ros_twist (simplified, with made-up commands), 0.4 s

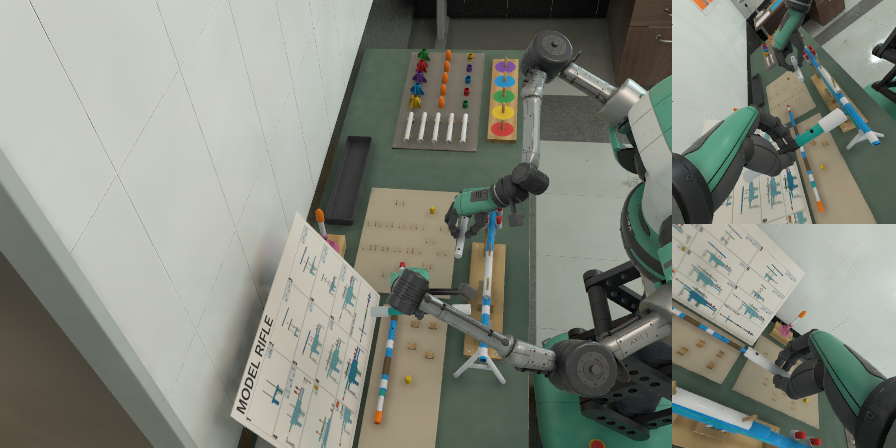R 478 -40 1013, 17 -2 -99, 98 -13 17, 10, tips 16 33 124, 24 59 125, 6 58 126, -9 40 61, -20 38 56. L 573 216 1077, 0 1 -100, -1 100 1, 11, tips 15 -31 124, 23 -58 125, 6 -57 126, -9 -40 61, -20 -38 57. Base. Camera 540 981 2188, 15 -66 -74, -99 -9 -12

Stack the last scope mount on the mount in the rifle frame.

right_twist: {linear: {x: -0.119, y: 0.136, z: 0.042}, angular: {x: -0.02, y: -0.22, z: 0.00}}
right_gripper: {position: 0.000}
right_thumb: {thumb_x: 0.000, thumb_y: 0.000, thumb_z: 0.000}
right_index: {index_x: 0.000, index_y: 0.000, index_z: 0.000}
right_middle: {middle_x: 0.000, middle_y: 0.000, middle_z: 0.000}
right_ring: {ring_x: 0.000, ring_y: 0.000, ring_z: 0.000}
right_little: {little_x: 0.000, little_y: 0.000, little_z: 0.000}
left_twist: {linear: {x: 0.000, y: 0.000, z: 0.000}, angular: {x: 0.00, y: 0.00, z: 0.00}}
left_gripper: {position: 0.000}
left_thumb: {thumb_x: 0.000, thumb_y: 0.000, thumb_z: 0.000}
left_index: {index_x: 0.000, index_y: 0.000, index_z: 0.000}
left_middle: {middle_x: 0.000, middle_y: 0.000, middle_z: 0.000}
left_ring: {ring_x: 0.000, ring_y: 0.000, ring_z: 0.000}
left_little: {little_x: 0.000, little_y: 0.000, little_z: 0.000}
cmd_vel: {linear: {x: 0.000, y: 0.000}, angular: {z: 0.000}}
